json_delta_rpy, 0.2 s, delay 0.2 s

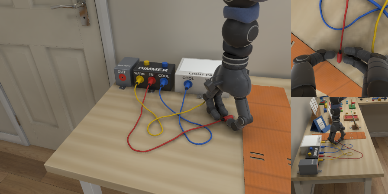R 808 -210 762, -1 -1 -100, 58 81 -1, 21, tips 0 -23 159, 15 21 160, -15 21 160. Camera 269 -295 1191, 70 46 -55, 51 -86 -7

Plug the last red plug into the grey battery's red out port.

{"arm": {"grip": 0.08}}
